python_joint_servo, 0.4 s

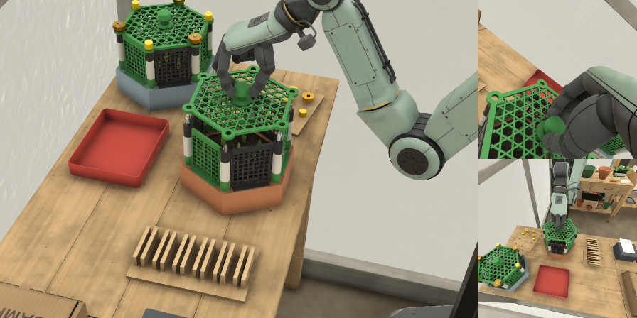R joints 65 22 124 12 -107 -10, 359 -459 236, 4 -4 -100, 67 -74 6, 23, tips 19 33 149, 31 75 150, 8 76 150, -13 51 68. Torso joints 645. Camera 1018 432 1038, -44 -60 -67, -82 57 3
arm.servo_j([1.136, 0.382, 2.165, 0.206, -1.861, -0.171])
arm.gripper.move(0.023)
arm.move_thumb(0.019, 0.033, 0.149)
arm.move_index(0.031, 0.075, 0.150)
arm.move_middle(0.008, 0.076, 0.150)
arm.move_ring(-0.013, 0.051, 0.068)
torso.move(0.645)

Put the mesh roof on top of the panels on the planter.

arm.servo_j([1.133, 0.380, 2.157, 0.196, -1.854, -0.165])
arm.gripper.move(0.008)
arm.move_thumb(0.021, 0.049, 0.145)
arm.move_index(0.029, 0.067, 0.148)
arm.move_middle(0.008, 0.070, 0.147)
arm.move_ring(-0.013, 0.050, 0.068)
